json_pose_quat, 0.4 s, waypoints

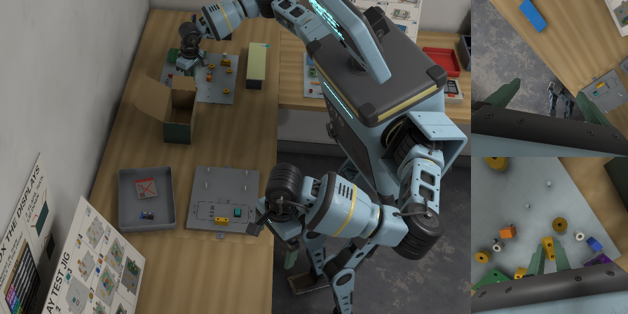R 381 -627 21, 0 0 -100, 82 57 0, 19. L 512 361 306, 0 0 -100, 17 -98 0, 110. Base. Camera 958 1077 1430, -30 -64 -71, -93 38 5
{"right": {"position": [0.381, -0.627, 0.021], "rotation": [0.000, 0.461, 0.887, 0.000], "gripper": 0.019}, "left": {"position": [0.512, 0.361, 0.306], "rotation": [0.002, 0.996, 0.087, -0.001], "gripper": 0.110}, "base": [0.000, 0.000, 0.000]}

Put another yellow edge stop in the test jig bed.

{"right": {"position": [0.381, -0.627, 0.076], "rotation": [0.001, 0.478, 0.878, 0.000], "gripper": 0.000}}
